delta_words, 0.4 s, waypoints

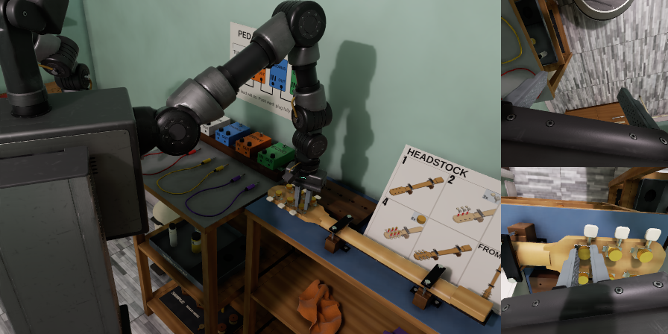R 178 737 981, 0 100 0, -88 0 47, 18. L -477 618 1103, 0 100 0, -94 0 -33, 110. Base. Camera 829, 2 53 85, 100 -3 0

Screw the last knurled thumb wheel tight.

R down 1 open 15 L right 0 B500500500
